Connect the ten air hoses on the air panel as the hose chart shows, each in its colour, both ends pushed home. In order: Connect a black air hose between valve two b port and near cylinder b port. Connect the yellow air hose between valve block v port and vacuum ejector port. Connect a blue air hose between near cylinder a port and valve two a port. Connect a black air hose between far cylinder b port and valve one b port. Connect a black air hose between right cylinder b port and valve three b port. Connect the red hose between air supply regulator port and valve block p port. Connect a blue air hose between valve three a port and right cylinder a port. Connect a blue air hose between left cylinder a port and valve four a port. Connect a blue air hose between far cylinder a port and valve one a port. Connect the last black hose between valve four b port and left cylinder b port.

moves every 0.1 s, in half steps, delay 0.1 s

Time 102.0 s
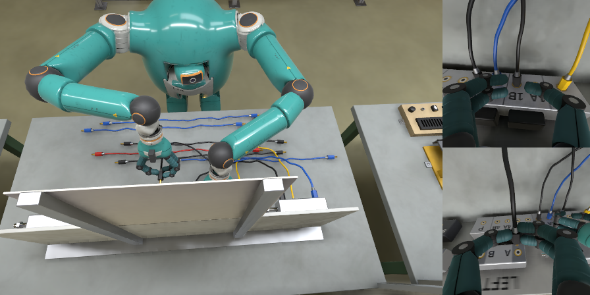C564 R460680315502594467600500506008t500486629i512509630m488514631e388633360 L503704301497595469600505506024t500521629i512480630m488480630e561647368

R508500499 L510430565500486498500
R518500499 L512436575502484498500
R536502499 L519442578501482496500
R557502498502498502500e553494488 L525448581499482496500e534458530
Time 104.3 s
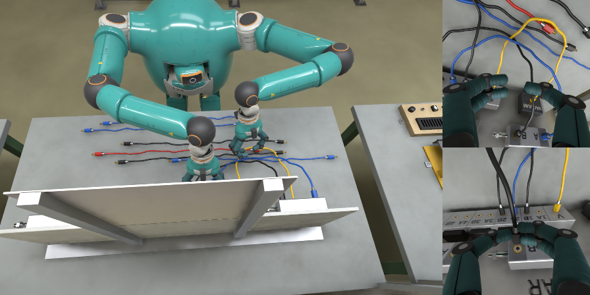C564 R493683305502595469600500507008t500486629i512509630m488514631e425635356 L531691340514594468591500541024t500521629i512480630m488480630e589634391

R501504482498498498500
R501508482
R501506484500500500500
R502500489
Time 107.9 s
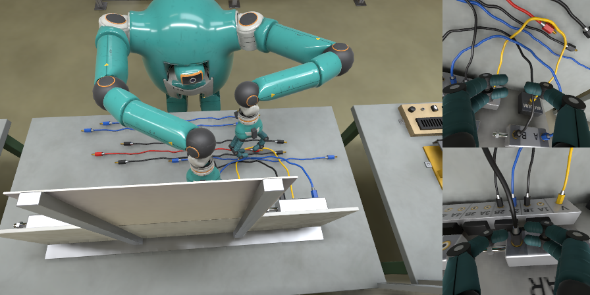C564 R493684298502595469600500507023t500479629i512520630m488520630e430637356 L531691340514594468591500541024t500521629i512480630m488480630e589634391

R499478508 L520498500500492502500
R499458516500502500500e495470507 L539496503498488502500
R494446523500504500500 L556496504498482500500
R483450538500516500500 L576498504496474501500
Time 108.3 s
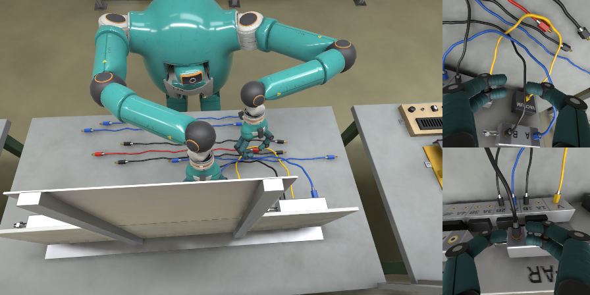C564 R493677300502595469600500506027t500477629i512521630m488521630e429634357 L537690340516594469588501547027t500523629i512478630m488479630e592634394

R471468550500530500500 L591502506496470503500
R463482554500536500500 L597506506496468503500
R460496550500538502500 L601510506496466503500
R461512542502538502500 L601516506496466503500
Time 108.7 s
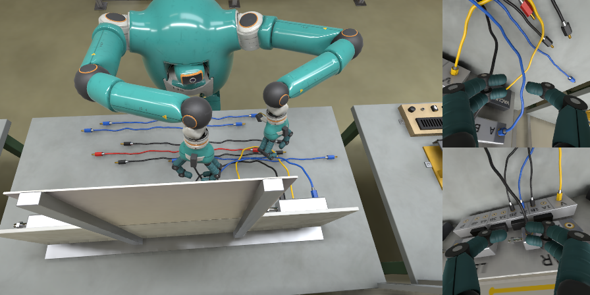C564 R486671311495595468599500485027t500477629i512522630m488522630e422628358 L557691342521593471575504566027t500523629i512478630m488479630e599634406

R462522538502538500500e471494499 L601520506494466501500
R459530532502540500500 L601524506496466501500
R458534528500540502500 L599524506496468503500
R458544526500538502500 L599524506494468503500
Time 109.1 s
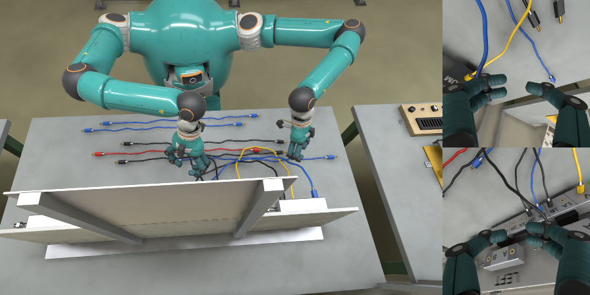C564 R477676319486595471590500457027t500477629i512522630m488522630e415627357 L579695343526593474556508583027t500523629i512478630m488479630e605635418

R460548524500538500500 L599524508494468501500
R459548520500538500500 L599524508496468501500
R459550518502538502500 L599524506496466503500
R458550516502538502500 L598524504496466503500
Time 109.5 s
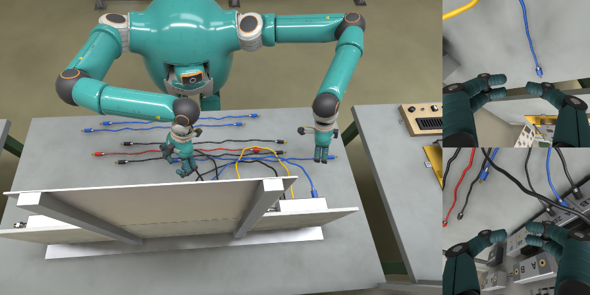C564 R468686324478594476574500433027t500477629i512522630m488522630e409631356 L601701345531593478534512593027t500523629i512478630m488479630e607635427

R458550516500538500500 L598526504496468501500
R456550514500538500500 L596530504494468501500
R455550512500538500500 L588534504494468501500e499502494
R457550510500538500500 L573534501496472501500
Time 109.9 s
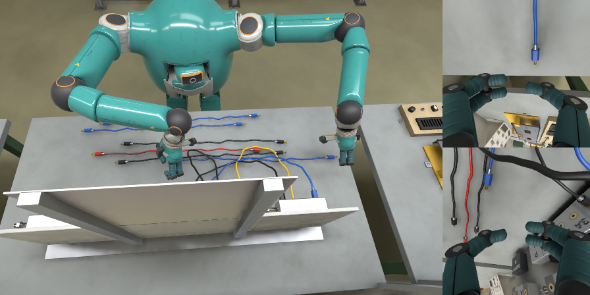C564 R458697327471594483552501414027t500477629i512522630m488522630e403637355 L622707346534593483509515598027t500523629i512478630m488479630e608637429

R457552508500538500500e476520500 L557530500496478501500
R457552510500538502500 L537524501498486500500
R459548510500536502500 L522514500498492500500
R463544509500532500500 L508506501500496500500
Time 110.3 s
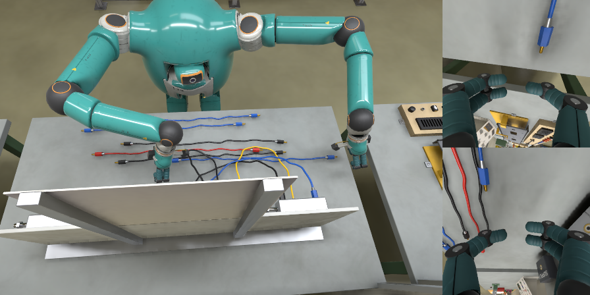C564 R449708330467594492525500403027t500477629i512522630m488522630e397641355 L633713346535593486495517598027t500523629i512478630m488479630e608638426

R471534505500526500500 L502502500
R478522504500518500500
R488514502500510500500
R494506501500504500500
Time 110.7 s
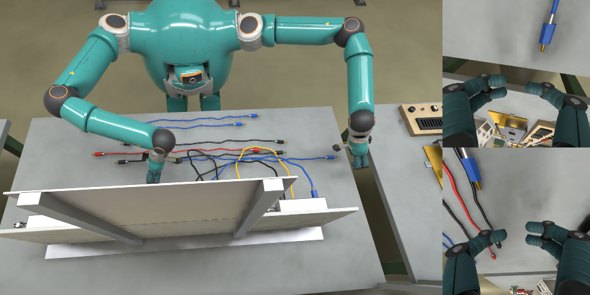C564 R443714331466594497508500400027t500477629i512522630m488522630e393646356 L634713346535593486493517598027t500523629i512478630m488479630e608638425

hold
R500500500
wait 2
B498496500
B495490500
